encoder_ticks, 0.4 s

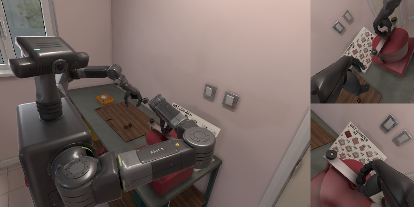R joints 97 19 -91 99 61 -78 75, 500 19 286, 0 0 -100, 99 16 0, 23, tips 13 27 124, 24 65 126, 6 64 125, -10 42 56, -22 42 51. L joints 119 71 -104 117 92 -62 20, 433 267 347, 0 0 -100, -89 46 0, 44, tips 15 -17 124, 24 -76 126, 6 -76 125, -10 -40 66, -21 -39 59. Torso joints 382. Base. Camera -45 -549 812, 56 71 -43, 80 -59 8
3152,2260,1007,3171,2744,1157,2898,23,13,27,124,24,65,126,6,64,125,-10,42,56,-22,42,51,3400,2858,861,3378,3091,1339,2278,44,15,-17,124,24,-76,126,6,-76,125,-10,-40,66,-21,-39,59,382,0,0,2048

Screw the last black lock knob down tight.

3187,2070,961,2979,2824,849,3388,8,18,50,116,22,52,122,5,54,120,-11,44,55,-21,41,51,3400,2858,861,3377,3092,1339,2277,44,15,-17,124,24,-77,126,6,-76,125,-10,-40,66,-21,-39,59,382,0,0,2048
